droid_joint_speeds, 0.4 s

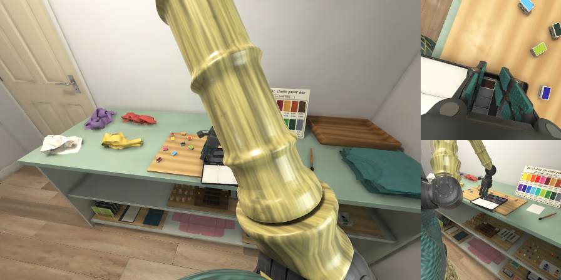R joints 144 -2 -36 125 71 -44 44, 586 -421 49, 24 24 -94, 72 -69 1, 29. Torso joints 528. Base. Head -40 36. Camera 116 -56 573, 62 -52 -59, -64 -77 0

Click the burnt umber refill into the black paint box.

[0.01, -0.01, -0.01, 0.00, -0.02, -0.01, 0.02, 0.84, -0.002, 0.000, 0.000, 0.000, 0.00, 0.00]
